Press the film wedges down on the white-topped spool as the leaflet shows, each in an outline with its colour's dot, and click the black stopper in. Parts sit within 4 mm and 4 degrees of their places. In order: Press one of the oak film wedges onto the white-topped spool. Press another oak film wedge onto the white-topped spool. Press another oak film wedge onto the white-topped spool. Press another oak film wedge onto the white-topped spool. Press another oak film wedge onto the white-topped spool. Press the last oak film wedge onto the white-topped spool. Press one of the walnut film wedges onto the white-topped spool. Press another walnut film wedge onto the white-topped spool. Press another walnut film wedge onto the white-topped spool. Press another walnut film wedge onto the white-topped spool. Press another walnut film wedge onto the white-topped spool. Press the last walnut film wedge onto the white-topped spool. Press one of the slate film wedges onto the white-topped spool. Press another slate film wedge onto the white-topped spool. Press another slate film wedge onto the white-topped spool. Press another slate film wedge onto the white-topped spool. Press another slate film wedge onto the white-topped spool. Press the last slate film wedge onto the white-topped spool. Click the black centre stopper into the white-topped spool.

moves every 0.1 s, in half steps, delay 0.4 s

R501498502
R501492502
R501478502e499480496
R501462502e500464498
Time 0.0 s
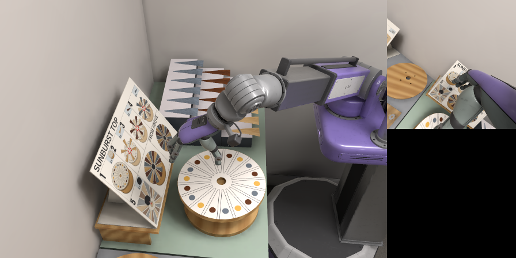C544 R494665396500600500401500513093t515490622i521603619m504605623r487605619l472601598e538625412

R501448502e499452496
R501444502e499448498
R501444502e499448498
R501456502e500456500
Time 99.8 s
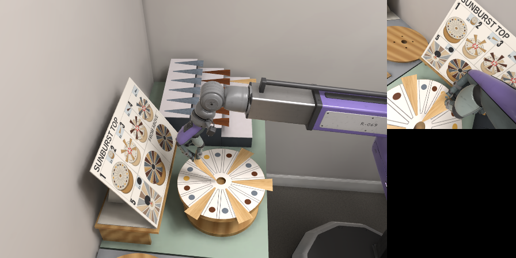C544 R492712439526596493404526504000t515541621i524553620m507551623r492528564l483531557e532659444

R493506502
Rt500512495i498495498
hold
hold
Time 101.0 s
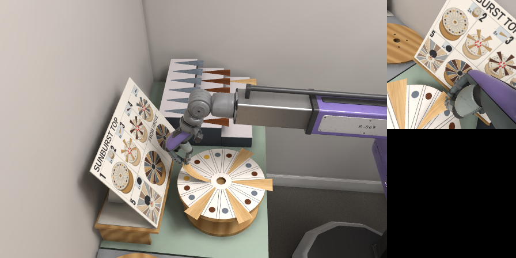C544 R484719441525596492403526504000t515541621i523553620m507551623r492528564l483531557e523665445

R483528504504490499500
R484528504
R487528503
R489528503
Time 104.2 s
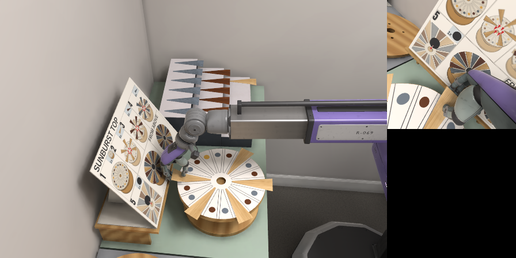C544 R477737442517599496401517500027t514529622i524574623m506566623r492531577l482532567e520681446

R483470504506506500500i500497500
R498472501t501504499i500499499m500498499r500500498l500501500
R506464500t501500500i500498500m501500500r500500499
R525462498l500500501
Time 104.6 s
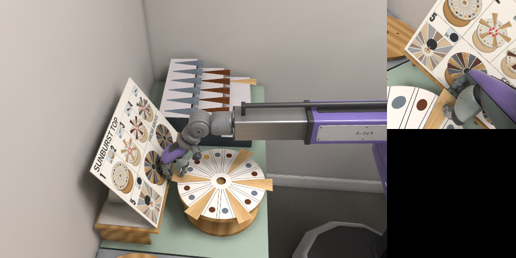C544 R475735442512599497401513504024t514529622i524568623m506566623r491532579l482532570e523682445

R549476496m500501500l500500501
R572494492500504492500
R589508490498512477500
R597518485496514474500i500501500
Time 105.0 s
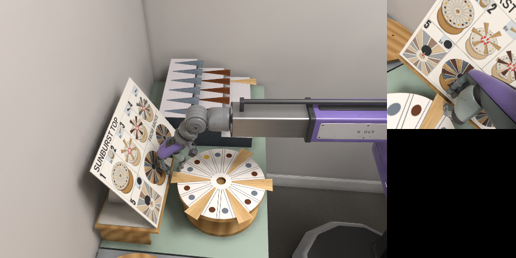C544 R474729443513599499401513506021t515530621i524567623m507565623r491532578l482533570e521676444

R597526483498508483500
R583532482i500500499
R558536484
R532530489
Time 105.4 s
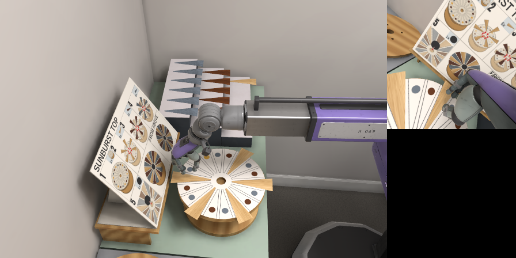C544 R489728441521598498403521510022t515529622i524566623m506566623r491532578l482532570e530674442

R514516495
R491498504
R464484511i500499500m500501501
R455486513i500500501
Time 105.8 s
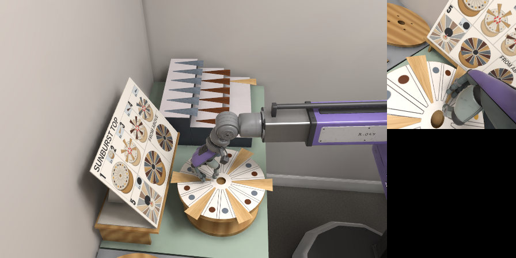C544 R504735437526597497404526512022t515529622i524566622m506566623r491532578l482532570e543678438

R473504508
R493514502
R502510500
R493498504
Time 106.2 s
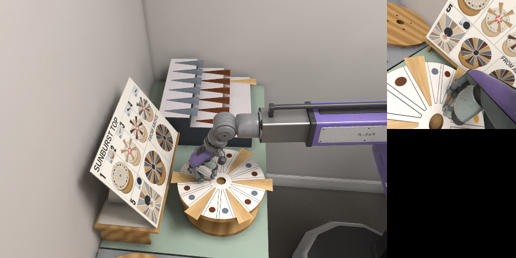C544 R500734438526597497404526512022t515529622i524565622m506566623r491532578l482532570e541679439

R470486513i500502499
R463488515
R477504511i500501500
R495514505
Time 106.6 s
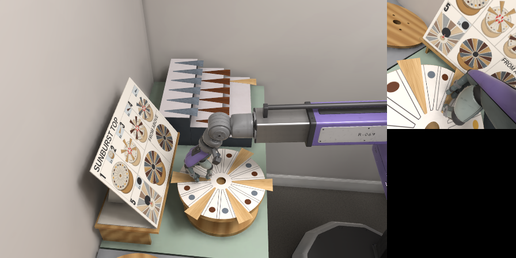C544 R497736438526597497404526512021t515529622i524565623m506565623r491532578l482532570e537679439

hold
R493498502
R474486506
R467488506
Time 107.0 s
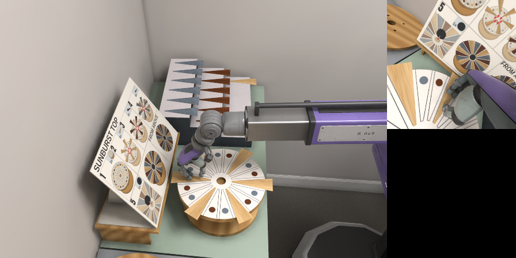C544 R492736440526596497404526512022t515529622i524567623m506566623r491532578l482532570e531679441

R481504503
R498514501
hold
hold
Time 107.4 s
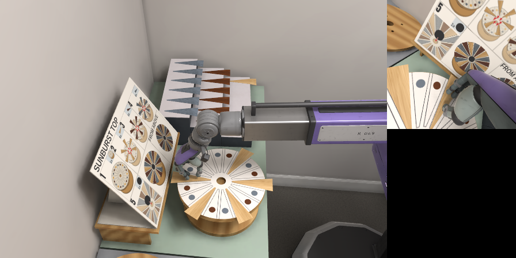C544 R488735441526597497404526512022t515529622i524566623m506566623r491532578l482532570e529679441

R512484524500502500500t500498500i500502500m500503500
R526466550499508498500t500495500i500507500m500507500
R542462585497528497500t500495500
R553472608497550495500t500496500i500504500
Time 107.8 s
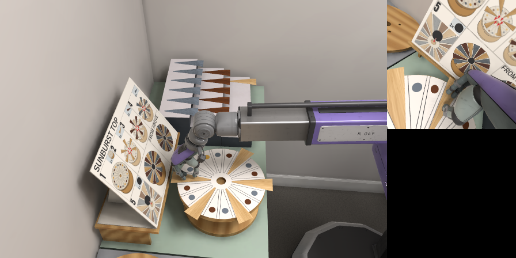C544 R487736441525597497404526512022t515529622i524566623m506566623r491532578l482532570e526679442

R560484623496564493500i500501500m500501500
R560492627494570492500
R562498629493576494500
R562502629493580494500
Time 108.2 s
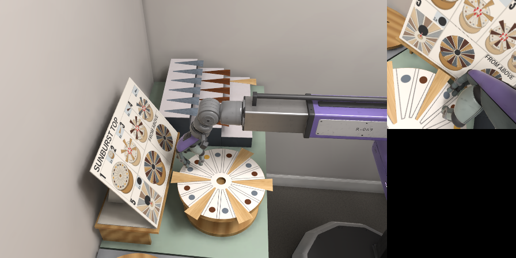C544 R492731453526596492407527524033t515524622i524572623m506572623r491532578l482532570e530675449

R564506628493584496500
R566508628491586496500
R566510628490588498500
R567510626490590499500
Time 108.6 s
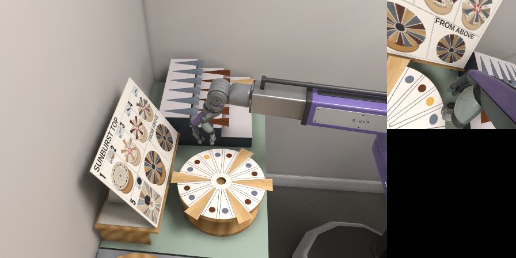C544 R504729477522594475430533563034t515523622i524572623m506572623r491532578l482532570e538673466

R567512625491590502500
R569514625491592502500
R568516623493592504500
R569518619492592506500
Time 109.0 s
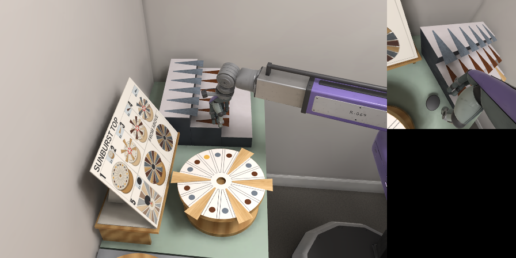C544 R516731502504591460478540589034t515523622i524572623m506572623r491532578l482532570e546674485

R569518617494590507500
R567520616496588507500
R565520616498584508500
R565522616499582510500
